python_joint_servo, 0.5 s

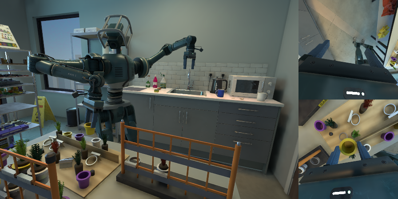R joints 100 77 -114 119 77 -86 130, 365 -390 206, -2 -21 -98, -100 -5 3, 53. L joints -21 125 33 89 123 -98 17, 419 404 486, 0 0 -100, 0 -100 0, 110. Torso joints 478. Base. Camera 1038 -670 482, -68 70 -22, 71 70 3
right.servo_j([1.742, 1.340, -1.983, 2.072, 1.340, -1.496, 2.274])
right.gripper.move(0.053)
left.servo_j([-0.359, 2.184, 0.574, 1.549, 2.141, -1.704, 0.303])
left.gripper.move(0.110)
torso.move(0.478)
base.move(0.000, 0.000, 0.000)

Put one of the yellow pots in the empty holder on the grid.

right.servo_j([1.664, 0.882, -1.983, 1.673, 1.396, -1.360, 2.163])
right.gripper.move(0.048)
left.servo_j([-0.359, 2.184, 0.575, 1.548, 2.142, -1.705, 0.302])
